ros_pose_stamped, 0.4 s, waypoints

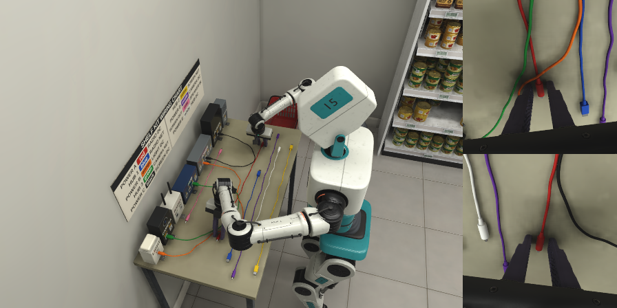R 446 -372 16, -2 -36 -93, 100 -6 0, 29. L 486 234 17, 4 36 -93, -99 11 0, 24. Base. Camera 82 1013 1431, 26 -64 -72, -95 -31 -6
right_pose: {position: {x: 0.4457, y: -0.3722, z: 0.0164}, orientation: {x: 0.717, y: 0.672, z: -0.134, w: 0.126}}
right_gripper: {position: 0.0288}
left_pose: {position: {x: 0.4860, y: 0.2335, z: 0.0168}, orientation: {x: -0.656, y: 0.732, z: 0.122, w: 0.137}}
left_gripper: {position: 0.0245}
base: {forward: 0.0000, left: 0.0000, turn_left: 0.000}

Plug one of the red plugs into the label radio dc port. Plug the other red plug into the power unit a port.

right_pose: {position: {x: 0.4463, y: -0.3731, z: 0.0164}, orientation: {x: 0.720, y: 0.669, z: -0.134, w: 0.126}}
right_gripper: {position: 0.0000}
left_pose: {position: {x: 0.4862, y: 0.2340, z: 0.0172}, orientation: {x: -0.655, y: 0.733, z: 0.122, w: 0.139}}
left_gripper: {position: 0.0005}
base: {forward: 0.0002, left: 0.0000, turn_left: 0.000}
